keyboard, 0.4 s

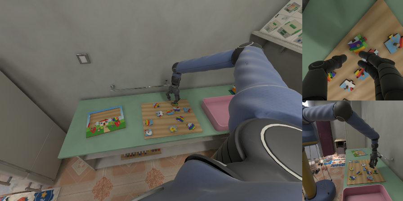R 205 825 815, -1 100 0, 74 1 -67, 32, tips 0 -28 176, 15 26 178, -15 26 178. Base. Head -31 45. Camera 901, 0 71 70, 100 0 0

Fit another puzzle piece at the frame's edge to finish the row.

> d23 f16 w8 q3
